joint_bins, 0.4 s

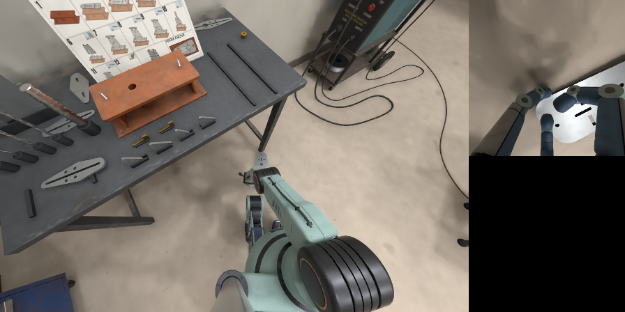R joints -16 117 40 -73 15 147, 351 90 14, 13 -16 -98, 47 -86 20, 10, tips 0 1 147, 17 9 108, -16 10 108. Torso joints 24. Base. Camera 79 213 1242, 37 2 -93, 5 -100 0

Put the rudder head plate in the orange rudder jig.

132 128 128 152 130 90 18 128 128 128 128 128 128 128 128 128 128 128 128 128
